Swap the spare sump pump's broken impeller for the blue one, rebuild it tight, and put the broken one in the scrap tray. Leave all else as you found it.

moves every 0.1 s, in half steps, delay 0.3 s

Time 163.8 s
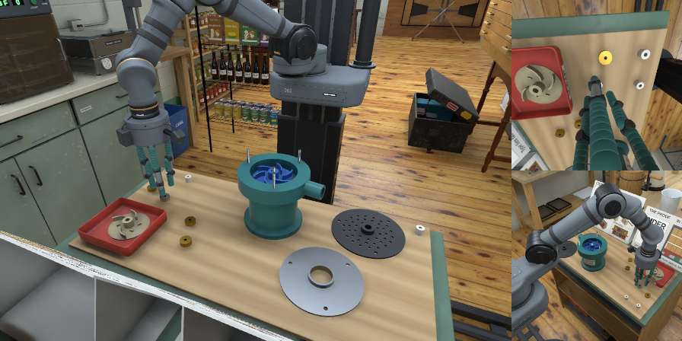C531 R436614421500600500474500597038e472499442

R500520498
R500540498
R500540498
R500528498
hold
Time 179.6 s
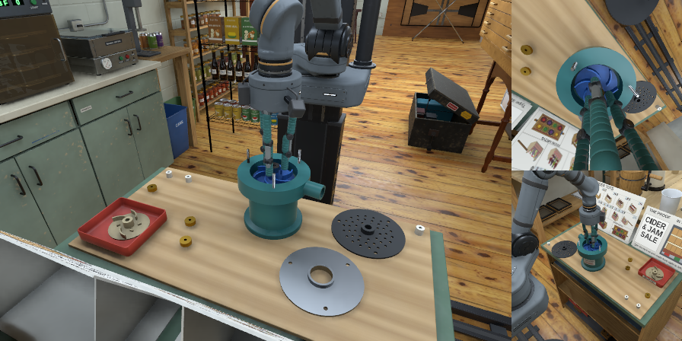C531 R508586399500600500531500595033e531476439

R500500500498382500500
R500500500500382498500
R500500500500382498500
R500500500500380500500
R500500500500380500500
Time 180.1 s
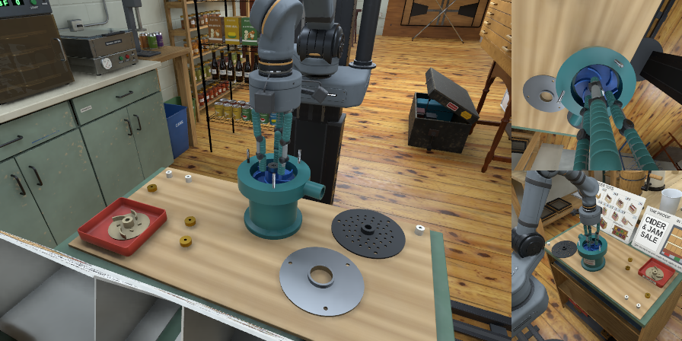C531 R508586399500600500437500577033e528474440

R500500500500382500500
R500500500500382498500
R500500500500382498500
R500500500500382500500
R500500500500390500500
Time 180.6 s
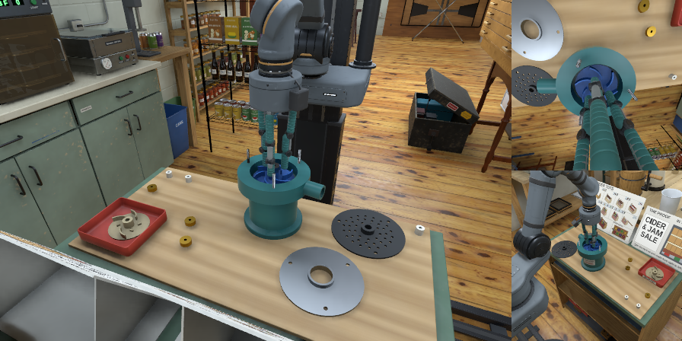C531 R508586399500600500406500467033e525473440

R500500500500430500500
R498500500500474500500
R500500500
hold
hold
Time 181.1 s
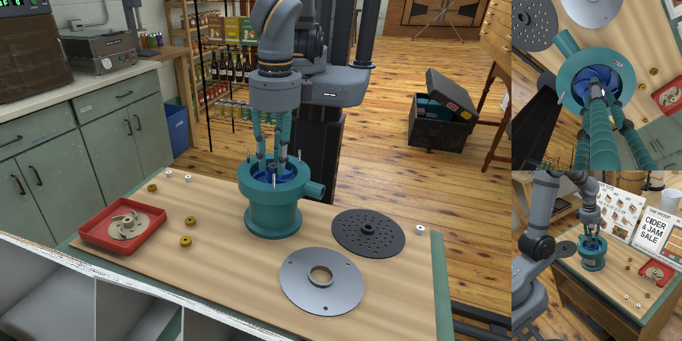C531 R508586399500600500463500407033e521473441

hold
R500500500500504498484
R500500500500514500500
R498500500500554500500e513500498
R500500500500596500500
R500500500500616500500
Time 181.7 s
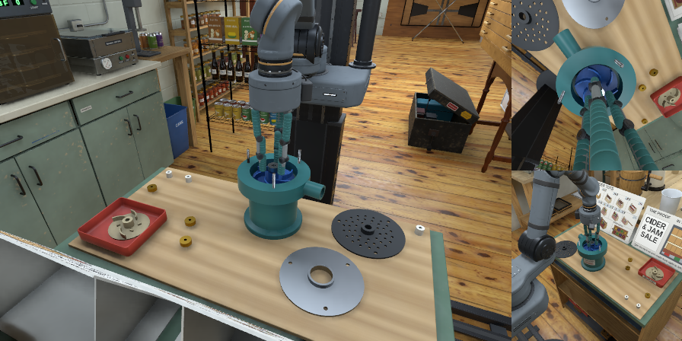C531 R508586399500600500464500407033e521473441

R498500500500618500500
R498500500500618500490
R498500500500620500500
R498500500500620500500
R498500500500618500500
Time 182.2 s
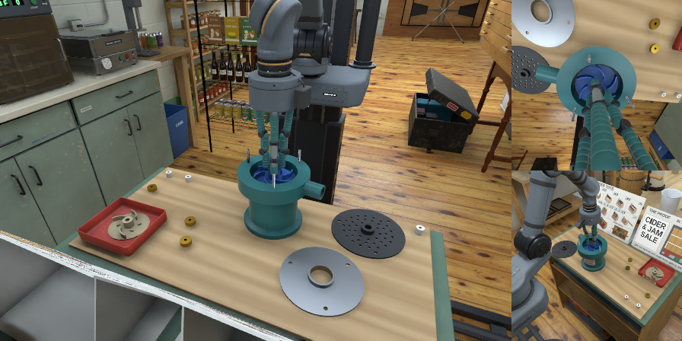C531 R508586399500600500407500463024e524473440

R498500500500618500500
R498500502500620500500
R498500502500620500500
R500500502500618500500
R500500502500618498500
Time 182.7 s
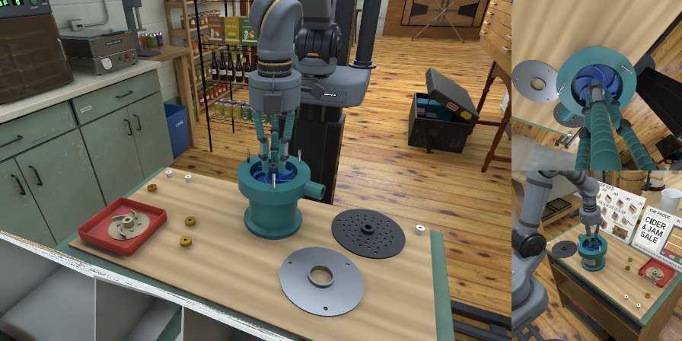C531 R508587399500600500426500567024e527474440

R500500502500620498500
R500500502502620500500
R500500502502618500500
R500500502500618500500
R500500500500620498500
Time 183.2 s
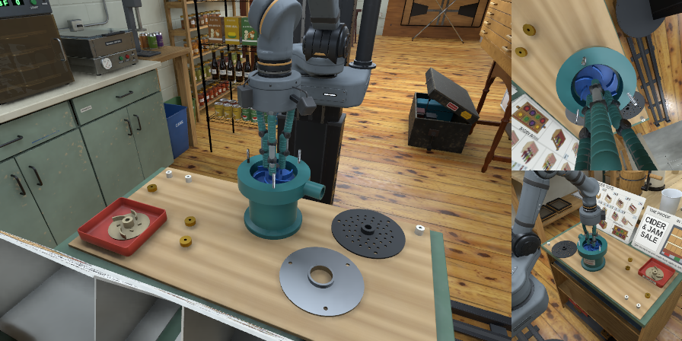C531 R508587399500600500528500596024e530475440

R500500500500620498500
R500500500500618500500
R500500500500618500500
R500500500500612500500
R500500500500570500500
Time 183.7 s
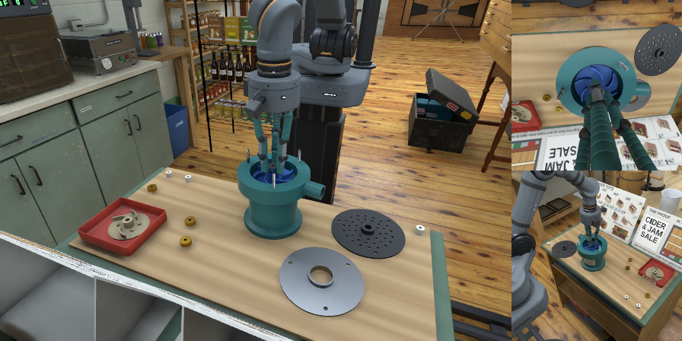C531 R508587399500600500598500518024e532477440

hold
R500500500500504500500
hold
hold
R500500500500496498510
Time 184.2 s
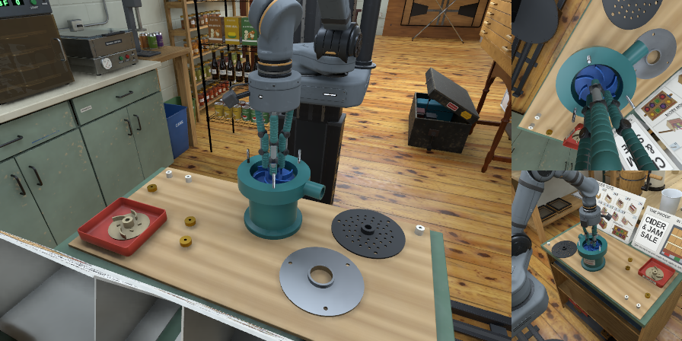C531 R508587399500600500584500446024e534478440

R500500500500484500509
R500500500500446500500
R500500500500404500500
R500500500500384500500
R500500500500382500500
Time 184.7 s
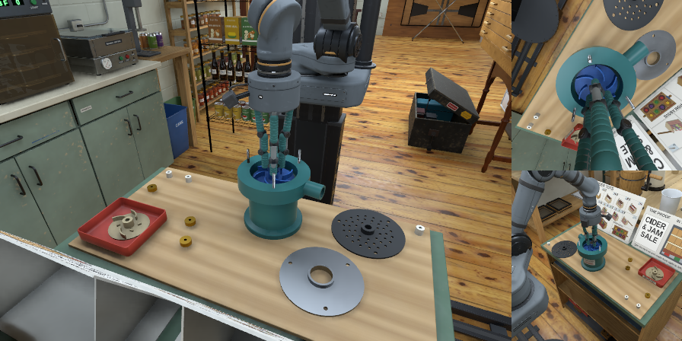C531 R508587399500600500586500449029e533478440

R500500500500382500500
R500500500500382500500
R500500500500380500500
R500500500500380500500
R500500500500382500500
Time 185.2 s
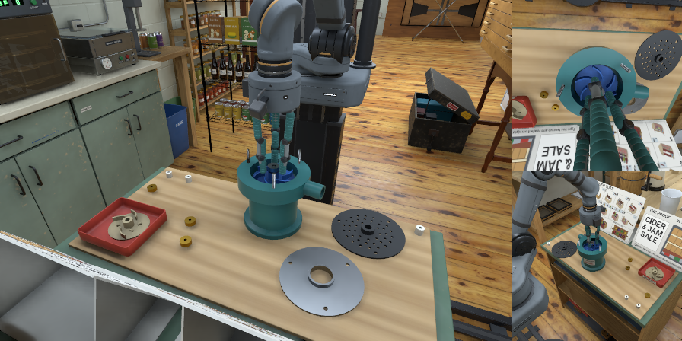C531 R508587399500600500589500546033e532476439

R500500500500382498500
R500500500500382498500e494498499
R500500500500382498500
R502500500500380500500
R500500500500380500500
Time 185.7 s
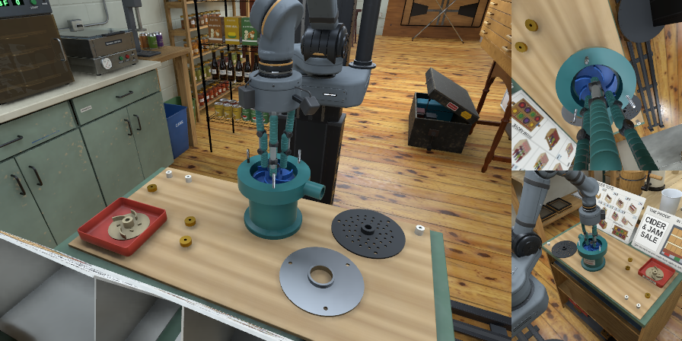C531 R508587399500600500498500600033e529475439

R498500500500382500500
R498500500498382500500
R500500500500382498500
R500500500500382498500
R500500500500380500500
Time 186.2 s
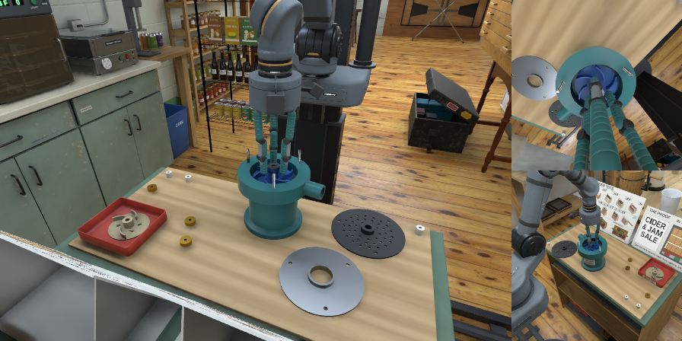C531 R508587399499600500409499543033e527474439

R500500500500380500500
R500500500500382500500
R500500500500390500500
R500500500500430500500
hold
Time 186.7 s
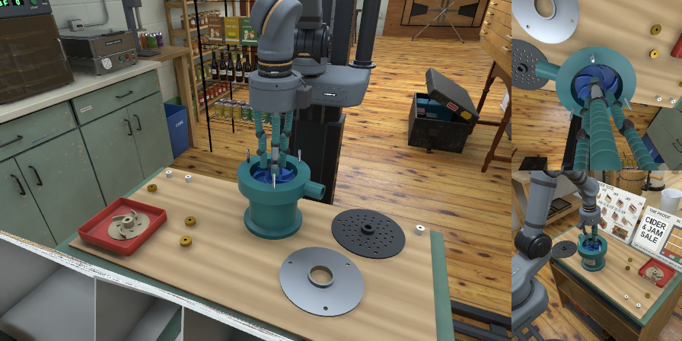C531 R508587399500600500422500437033e523473440

hold
hold
R500500500500504498484
R500500500500514500500
R498500500500554500500
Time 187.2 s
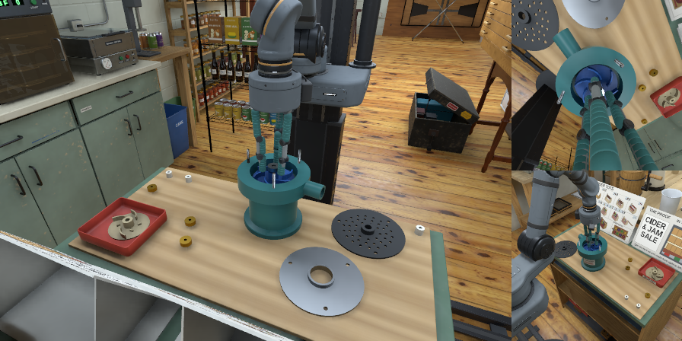C531 R508587399500600500464500407033e522473441

R500500500500596500500
R500500500500616500500
R500500500500618500500
R500500500500618500500
R500500500500618500490
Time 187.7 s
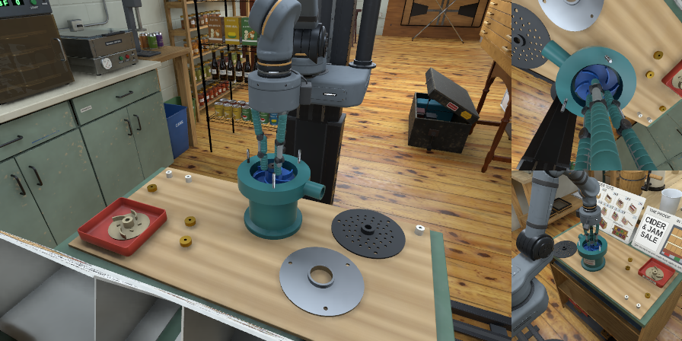C531 R508587399500600500431500427025e522473440

R498500500500620500500
R498500500500620500500
R498500500500618500500
R498500500500618500500
R498500500500620500500
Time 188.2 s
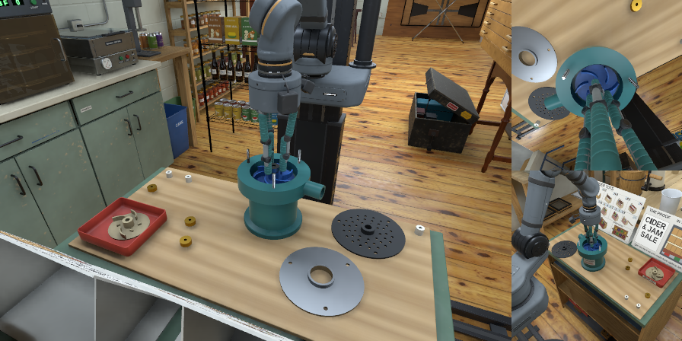C531 R508587399500600500402500518024e526474440

R498500500500620500500
R498500500500618500500e516508499
R498500500500618500500
R500500502500620500500
R500500502500620500500
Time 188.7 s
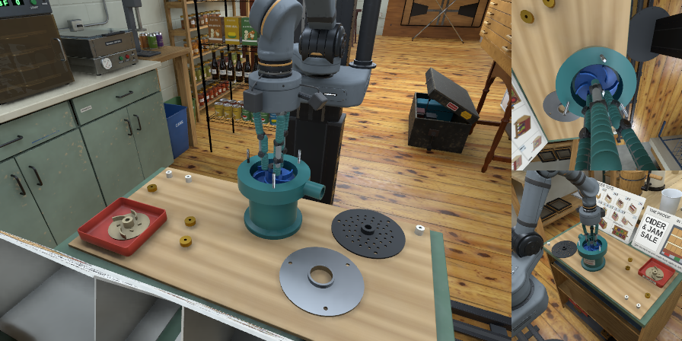C531 R508587399500600500484500599024e529475439

R500500502500620500500
R500500502500622498500
R500500502500624498500
R502500500502626498500
R500500498502626500500
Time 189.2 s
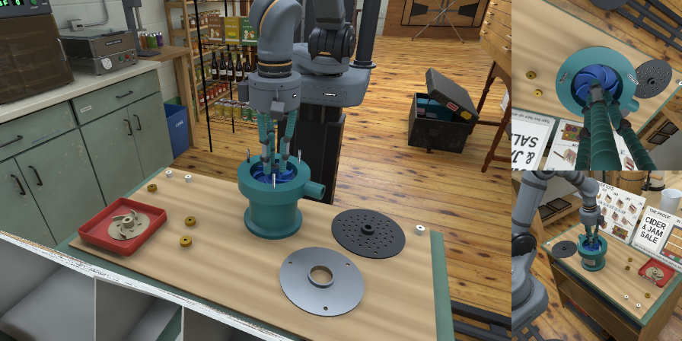C531 R508587399500600500580500560024e532476439

R498500498500618502500
R498500500500580500500
hold
hold
R500500500500504500500
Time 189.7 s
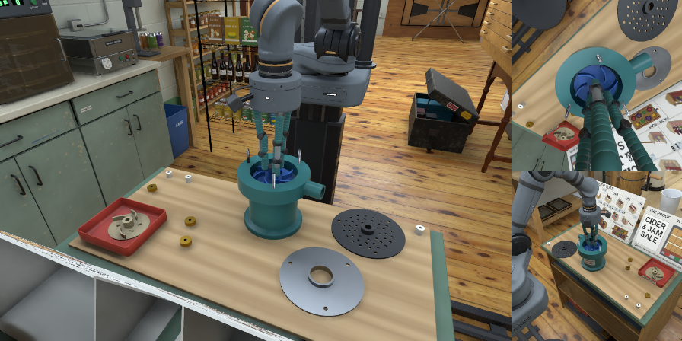C531 R508587399499600500591501459025e534478440

hold
hold
R500500500500502500537
hold
hold
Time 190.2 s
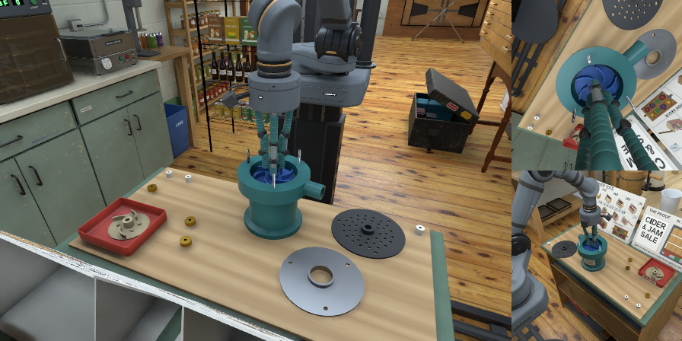C531 R508587399500600500584500446024e534478440

hold
hold
hold
hold
hold
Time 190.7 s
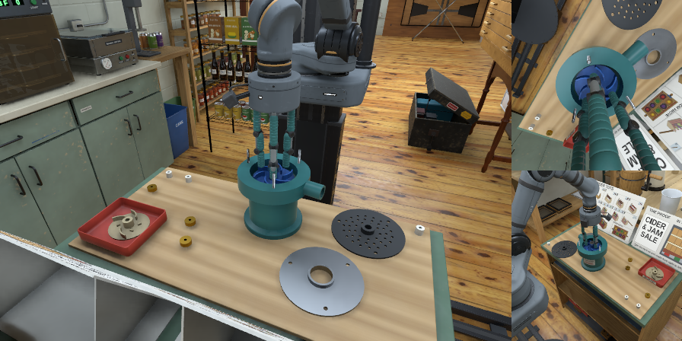C531 R508587399500600500584500445049e534478440

R500496500
R500480500
R500462498500492500500
R503444492500454500500
R509436481500412500500
R522450453500392500500
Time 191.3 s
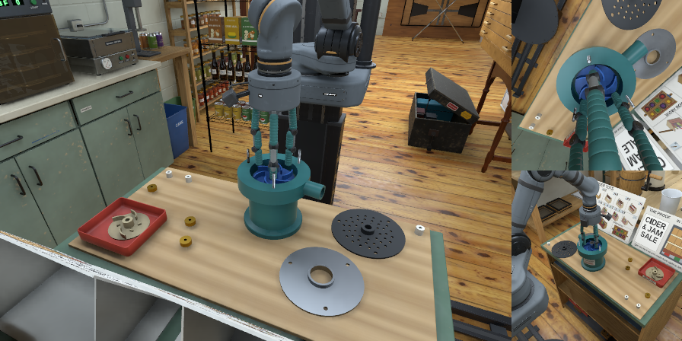C531 R508585399500600500584500445061e534477440

R538472421502388500500
R547490403502388500500
R550502397500388498500
R548512401498388498500
R545526406498388498500
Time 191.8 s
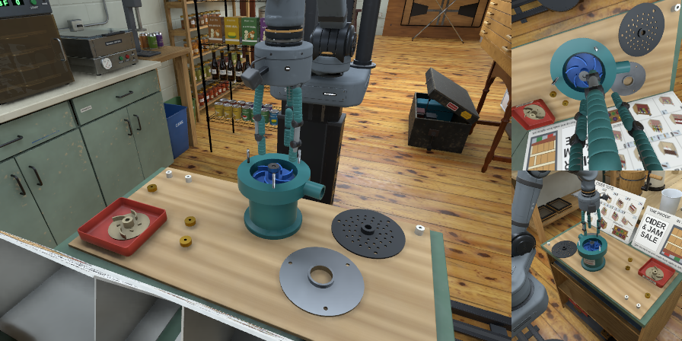C531 R513572390499600500599501517061e536475439

R541552418498388498500
R534578431496388499500
R525596450496388499500
R516600464496388497500
R511592473496388497500
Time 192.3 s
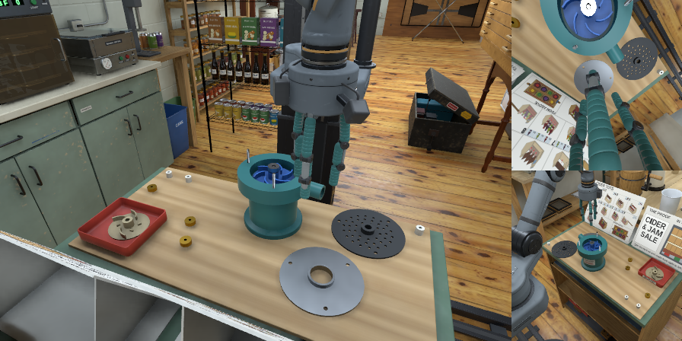C531 R525577365500600502535498594061e535488419

R508580479496388497500
R509558483496388499500
R506540489498398500500
R503520496498436500500
R500508498498476500500
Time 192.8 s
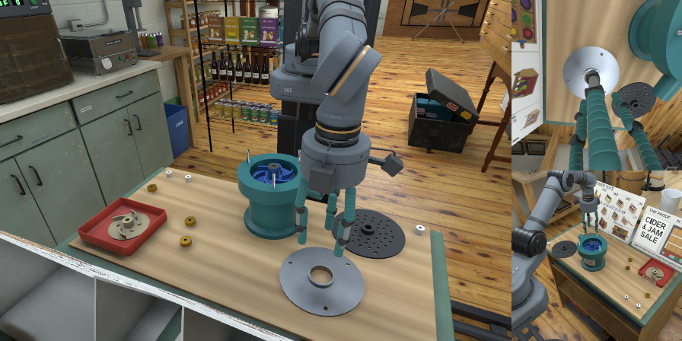C531 R529601355500600501437499577061e535503408

hold
hold
R500520500
R498540500
R498548500
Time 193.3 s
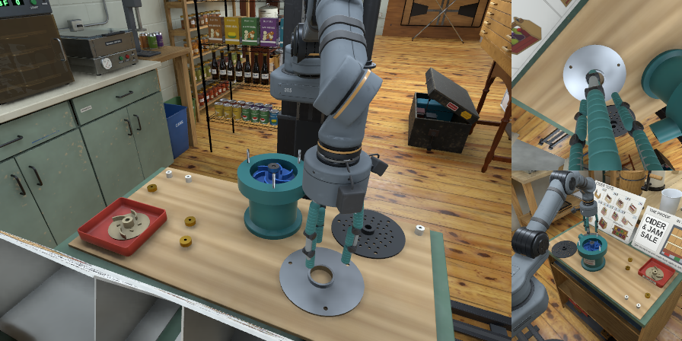C531 R530606354500600500407500537061e534506407

R500544500
R500538500
R500532500
R500524498
R500516500
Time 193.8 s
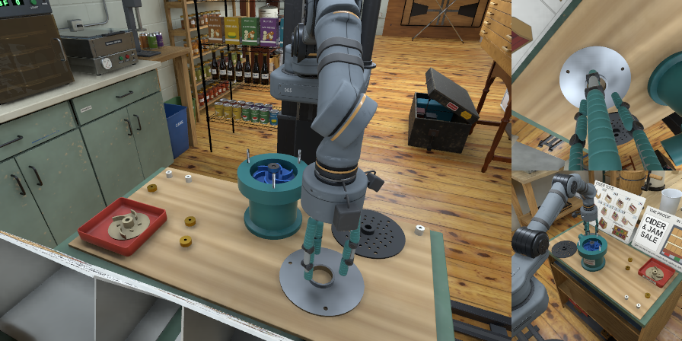C531 R530614354500600500407500538061e534511404

R500508500
hold
hold
hold
R500500500500500500482
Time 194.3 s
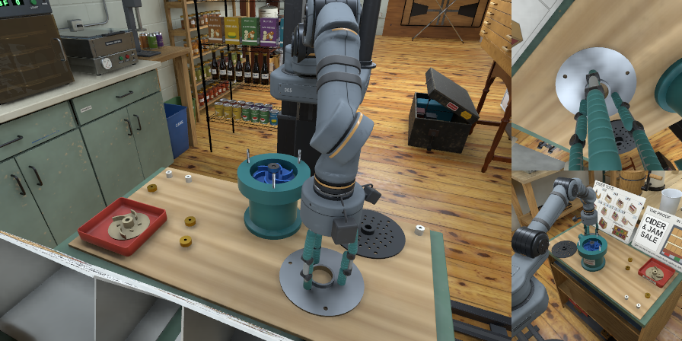C531 R530621354500600500407500538061e534515403

hold
hold
hold
hold
hold
hold
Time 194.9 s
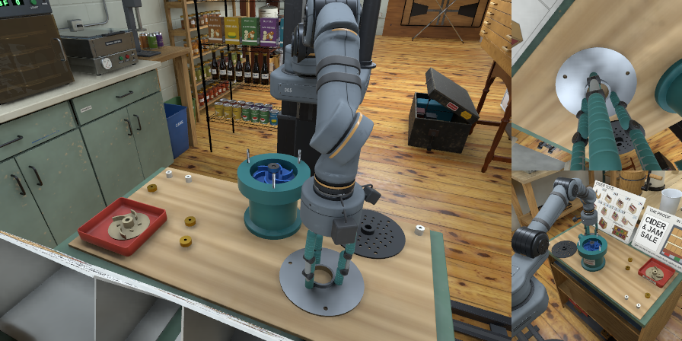C531 R530621354500600500407500538051e534515403

R500500500500500500490
R500486500
R500462500
R500440500
R500424502
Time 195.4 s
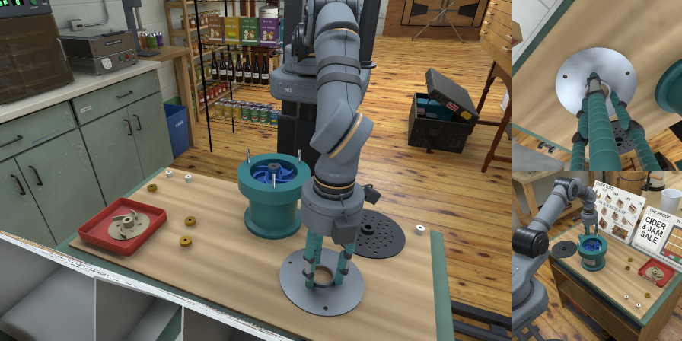C531 R530621354500600500407500538050e534515403

R500414502
R500408502
R500398502
R497384504
R491382519
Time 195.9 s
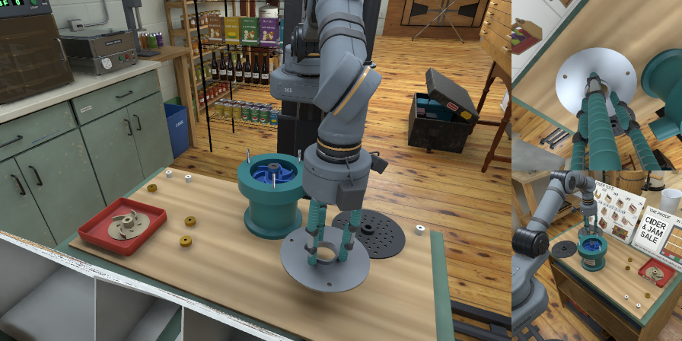C531 R530605354500600499407500538050e534505407

R480392543
R465420573
R452456599
R446484614e481434584
R443496616504502499500
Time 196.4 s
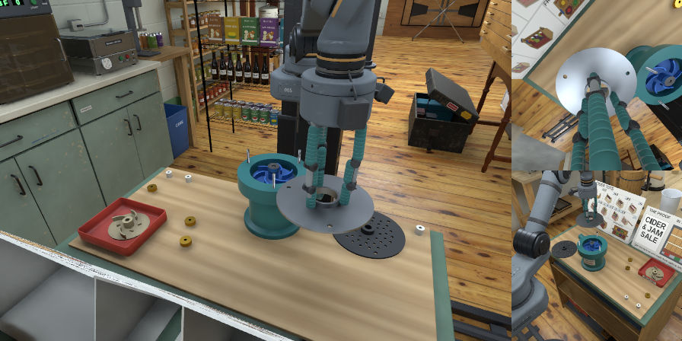C531 R527574360500600499407500538050e533490417

R448500611
R452502601
R462506581
R475514552
R487514526
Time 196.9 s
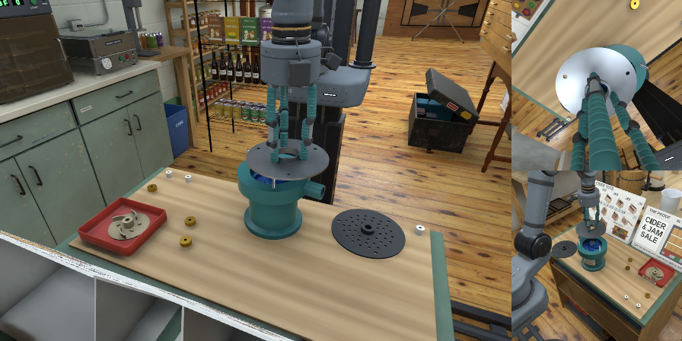C531 R513571389500600499408501538050e527473440

hold
hold
hold
hold
R500514500
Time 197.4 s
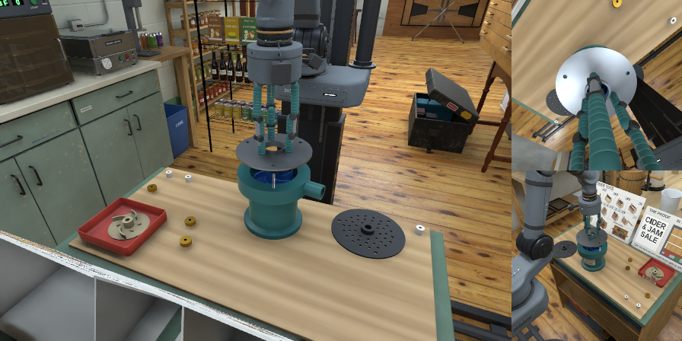C531 R508573399500600500408500538050e525470447

R500526500500498500500
R500524500
R500514500
R500506502
hold
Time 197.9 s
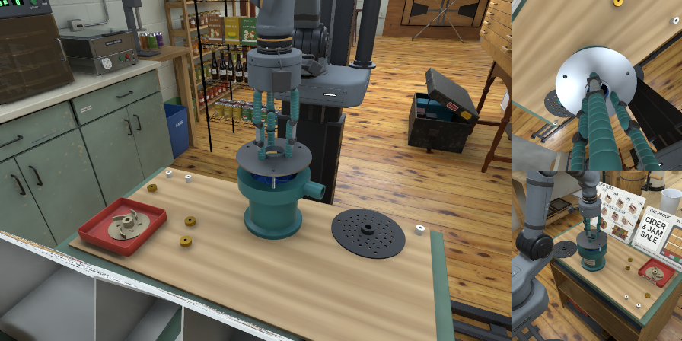C531 R508577399500600500407500537050e524471445

R500500500
hold
R500500500
R500510500
R500520500
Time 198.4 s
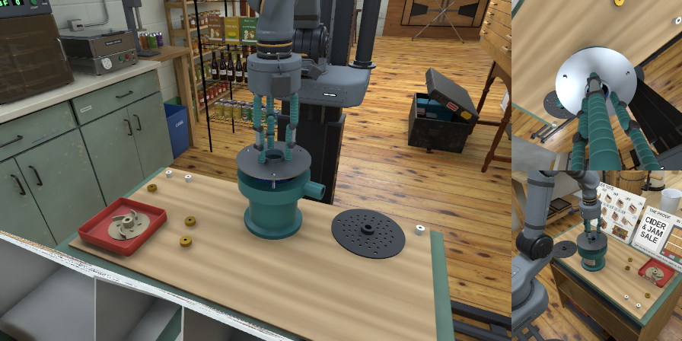C531 R508579399500600500407500537050e524471445

R500526500
R500526500
R500522500
R500514500
hold
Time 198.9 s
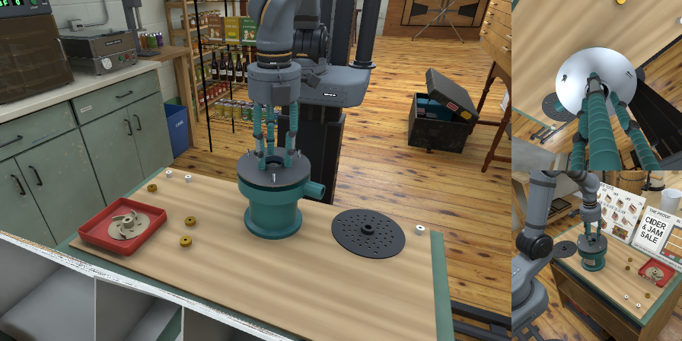C531 R508583399500600500407500537050e523472442

hold
R500502500
hold
R500502500500500500511
hold
hold
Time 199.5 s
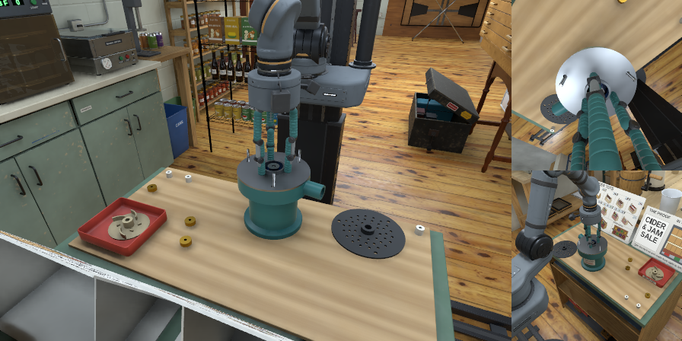C531 R508586399500600500407500537050e523473441

hold
R500498502
R500482502
R498462502
R486440508
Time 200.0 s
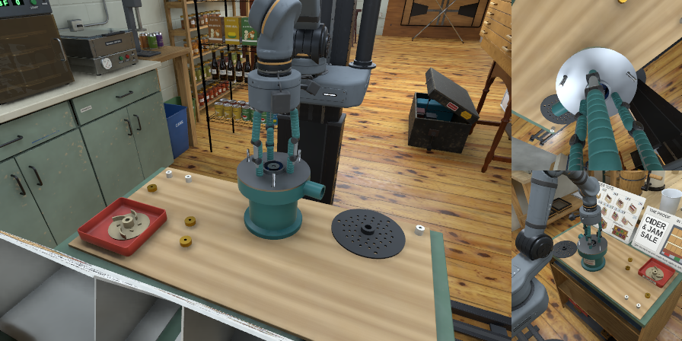C531 R508586399500600500407500537061e523473441

R470432521
R434452543
R404478562
R388498574
R388506574
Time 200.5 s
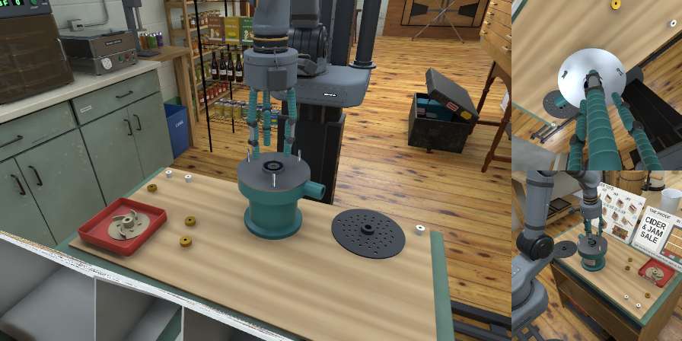C531 R505575401500600499407500537061e523470448

R390520572
R394536571
R399552566
R404564562
R408572561
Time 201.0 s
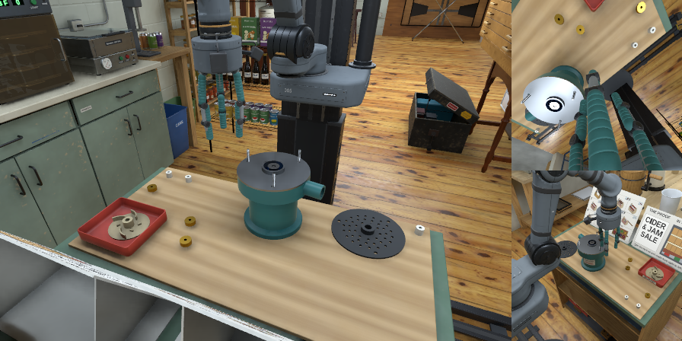C531 R477574419501600499407501537061e508468458

R410574561
R408574561
R408574559
R418572553500502502500
R431568545
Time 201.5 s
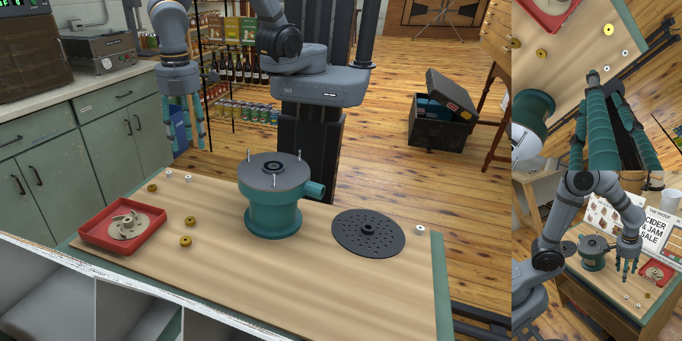C531 R454589435501600500407501537061e485475460

R457558527
R482546511
R496524499
hold
hold
